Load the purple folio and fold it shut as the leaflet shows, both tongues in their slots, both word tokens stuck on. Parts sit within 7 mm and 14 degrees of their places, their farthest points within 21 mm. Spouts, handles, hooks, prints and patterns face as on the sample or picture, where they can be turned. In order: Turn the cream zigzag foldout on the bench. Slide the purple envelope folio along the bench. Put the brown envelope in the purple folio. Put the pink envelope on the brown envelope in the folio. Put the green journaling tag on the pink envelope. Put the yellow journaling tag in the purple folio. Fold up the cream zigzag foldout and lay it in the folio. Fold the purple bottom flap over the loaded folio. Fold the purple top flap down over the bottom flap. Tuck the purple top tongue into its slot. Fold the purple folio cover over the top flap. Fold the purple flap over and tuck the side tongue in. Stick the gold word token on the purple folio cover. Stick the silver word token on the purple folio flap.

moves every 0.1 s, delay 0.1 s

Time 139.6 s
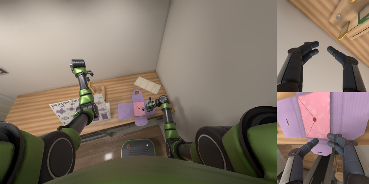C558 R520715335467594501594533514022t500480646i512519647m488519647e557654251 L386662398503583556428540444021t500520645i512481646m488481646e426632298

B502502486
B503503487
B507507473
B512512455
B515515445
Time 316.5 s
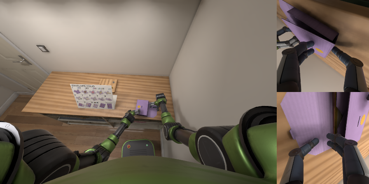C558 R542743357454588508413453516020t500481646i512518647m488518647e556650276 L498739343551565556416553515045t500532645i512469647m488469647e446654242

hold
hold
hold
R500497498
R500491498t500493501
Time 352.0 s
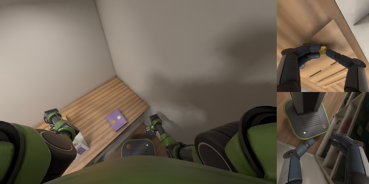C558 R529761288455582465411460521044t500469645i512530647m488530646e558654247 L333728291500600498497498400011t500515629i512487631m488487631e401638270

hold
L501494499
L501487499
L503474500500501500500
L509464500500504501500
L527465503499511501500
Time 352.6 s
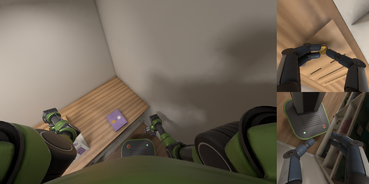C558 R529761288455582465411460521044t500469645i512530647m488530646e558654247 L333724291500600498497498400011t500516629i512487631m488487631e404639268

L546472505497519502500
L563480510496525502500
L571486513496528502500
L575491517497529502500
L576495519499530502500
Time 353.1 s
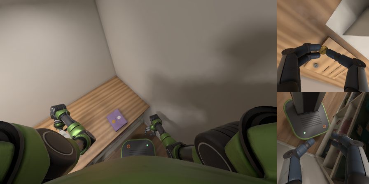C558 R529761288455582465411460521044t500469645i512530647m488530646e558654247 L352713295496600495470494405011t500516629i512487631m488488631e426650260

L575498521500531501500
L575501521500531500500
L575503520500532499500
L575504519501533498500t500496498i500501499m500501499
L575505517501533497500
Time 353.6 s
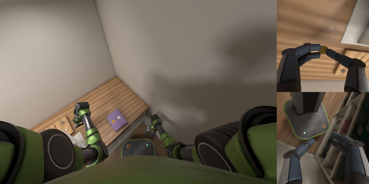C558 R529761288455582465411460521044t500469645i512530647m488530646e557654247 L388712305491600496427491432011t500516629i512487630m488488631e447654242

L574506515501533497500
L573507511500533497500
L573508507500534496500
L572508503500533496500
L568508499500532496500
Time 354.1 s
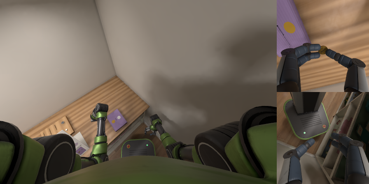C558 R529761288455582465411460521044t500469645i512530647m488530646e557654247 L420715311494600499403494476011t500515629i512486630m488487631e447653229

L556506497500527496500
L542505497500520497500
L526503498500512497500
L514502499500507498500
hold
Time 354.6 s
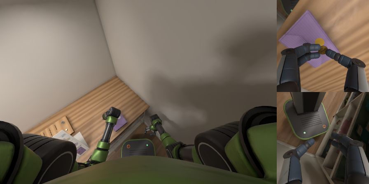C558 R529761288455582465411460521044t500469645i512530647m488530646e557654247 L439717311497600500400497508011t500515629i512486630m488487631e443652225

L503500499
hold
hold
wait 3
L499500500
hold
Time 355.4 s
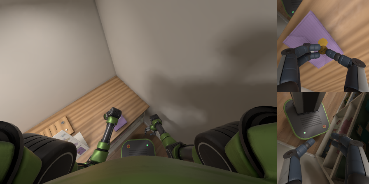C558 R529761288455582465411460521044t500469645i512530647m488530646e557654247 L441717310498600500401498510011t500515629i512486630m488487631e443652224

L499500499
hold
hold
L500506499
L500512499
L500517499
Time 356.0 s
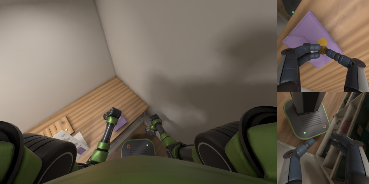C558 R529761288455582465411460521044t500469645i512530647m488530646e557654247 L440719310498600500401498510011t500515629i512486630m488487631e443652225

L500518499
L500517499
L500516499
L500513499
L500510499
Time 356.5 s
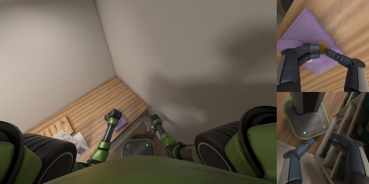C558 R529761288455582465411460521044t500469645i512530647m488530646e557654247 L440726310498600500401498510011t500515629i512486630m488487631e443652226

L500508499
L500507499t500497498i500501500m500502500
Lt500499499m500501500
Lt500501500i500499500m500499500
Lt500503501i500498500m500498500
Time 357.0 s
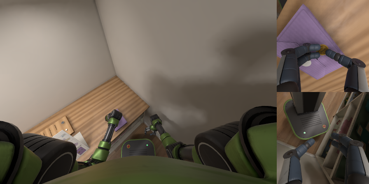C558 R529761288455582465411460521044t500469645i512530647m488530646e557654247 L440729311498600501401498510011t500515628i512486631m488486631e443652226

hold
Li500498500m500498500
Li500498500m500498500
Li500498500m500498500
Lt500502501m500498500
hold
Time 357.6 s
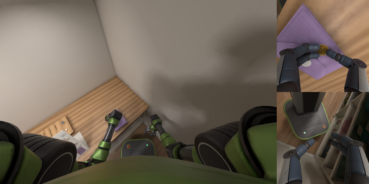C558 R529761288455582465411460521044t500469645i512530647m488530646e557654247 L440729311498600501401498510015t500516628i512484630m488484630e443652226

Lt500502501
Lt500503501
L500500499500500501500
L500499499500500507500
L499498499501500513500
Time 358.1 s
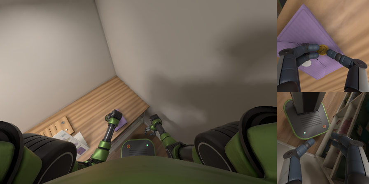C558 R529761288455582465411460521044t500469645i512530647m488530646e557654247 L440729311497600501401497510017t500518628i512483630m488484630e443652227

L501497499502500518500t500498500i500502500m500502500
L502497499502500518500t500496498i500502499m500502499
L503498499501500513500i500502499m500502499
L503499499t500497499i500502499m500502499
hold
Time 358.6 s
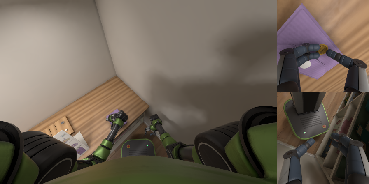C558 R529761288455582465411460521044t500469645i512530647m488530646e557654247 L440728310475597502404475510013t500516627i512485629m488486629e441653231

L502501499t500498500i500502500m500501500
L502501499t500497499i500503499m500502500
L503501499500500499500t500497499i500503499m500502500
L502502499500500495500t500496499i500503499m500502500
L500502499499500489500t500497499i500503499m500502500
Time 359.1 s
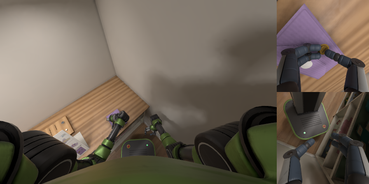C558 R529761288455582465411460521044t500469645i512530647m488530646e557654247 L441728310475597502404475510006t500512627i512488629m488489628e441653231

L499502499499500486500t500497499i500503500m500502501
L499502499499500485500t500503503i500498502m500497503
L500502499499500487500t500505504i500497502m500496502
L501502499499500488500t500509505i500495502m500494502
L502503499498500488500t500510505i500496501m500493502
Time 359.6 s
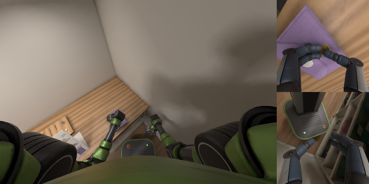C558 R529761288454582465411460521044t500469645i512530647m488530646e557654248 L442729310495600501401495510004t500510626i512488630m488489630e443652227

L502503499498500489500t500512505i500496500m500494500
L502504499499500490500t500513506i500497500m500497500
L502504499500500492500t500513506m500499499
Lt500512506
L500504499t500516506i500495500m500496500
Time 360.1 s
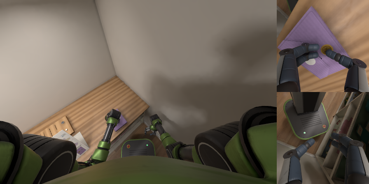C558 R529761289454582465411460521044t500469645i512530647m488530646e557654248 L443728311509600500401509510016t500516627i512483631m488482631e443652226

L499499499499500499500t500518506i500495500
L499493499499500500500t500518506m500496500
L498482499500500503500
L498472500501500507500t500498499
L498468499501500508500t500490497
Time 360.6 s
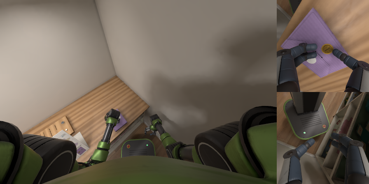C558 R529761288455582465411460521044t500469645i512530647m488530646e557654247 L443724310508600499401508510039t500535633i512478631m488478631e444652224

L498472499501500508500t500490497
L499480499500500506500t500494498
L499489499t500497499
hold
hold
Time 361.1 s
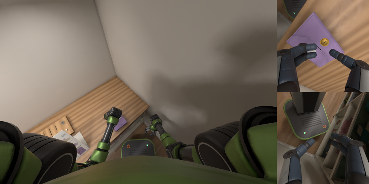C558 R529761288454582465411460521044t500469645i512530647m488530646e557654247 L442715310498600500400498510028t500524630i512478631m488478631e442652224

L500499499
hold
hold
hold
L486498502499497502500t500502500i500498500m500498500
L470497505498493505500
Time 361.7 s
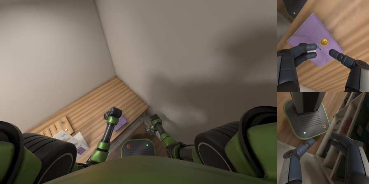C558 R529761288455582465411460521044t500469645i512530647m488530646e557654247 L442715310498600500400498510028t500523630i512478631m488478631e442652224

L450495508496488508500
L436494509494485510500
L426493508492484509500
L422494505491485508500
L420495502491486506500
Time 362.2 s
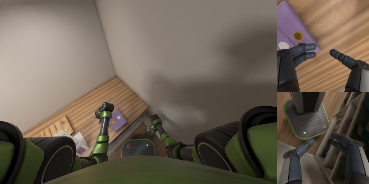C558 R529761288454582465411460521044t500469645i512530647m488530646e557654247 L414713314488599489401487489032t500525630i512476631m488476631e447654236

L420496500492488505500
L419497498493490503500
L419499497493492501500
L419501495495495498500
L419502495497497497500
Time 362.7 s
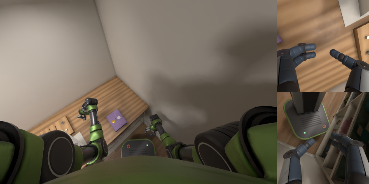C558 R529761288455582465411460521044t500469645i512530647m488530646e557654247 L379712313489596476404483477032t500525630i512476631m488476631e441653254

L419503494500499496500
L420504493503500495500
L420505492506501495500
L420505492509502496500
L421504491513503497500
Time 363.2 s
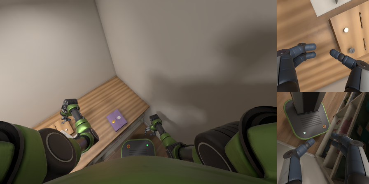C558 R529761288455582465411460521044t500469645i512530647m488530646e558654247 L344714310497598480403492476032t500525630i512476631m488476631e423648265

L425502491515502498500
L439500491514501499500
L455499493511501501500
L473499496507501501500
L487499498504501501500
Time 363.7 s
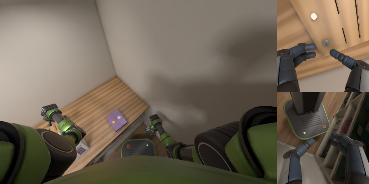C558 R529761288455582465411460521044t500469645i512530647m488530646e558654247 L319715308499600497403498477032t500525630i512476631m488476631e408642267

L495498499502500501500
hold
hold
hold
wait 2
L502499499
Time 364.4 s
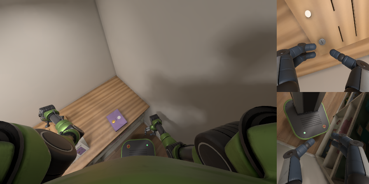C558 R529761288455582465411460521044t500469645i512530647m488530646e558654247 L317715308498600499403498477032t500525630i512476631m488476631e407641267

hold
L502498499
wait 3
L502507499
L502515499
L502522499
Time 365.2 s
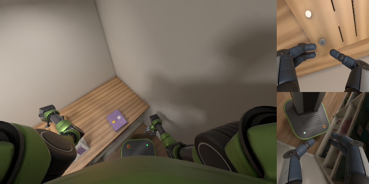C558 R529761288455582465411460521044t500469645i512530647m488530646e558654247 L318717308498600499403498477032t500525630i512476631m488476631e407641267

L502523500
L502520499
L502517499
L501513499
L501510499
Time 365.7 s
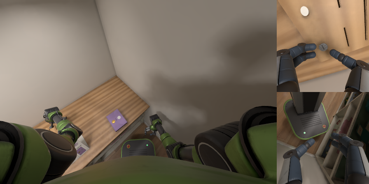C558 R529761288455582465411460521044t500469645i512530647m488530646e558654247 L318725308498600499403498477032t500525630i512476631m488476631e405640269

hold
L501502499
hold
Lt500495500i500505500m500504500
Lm500505500
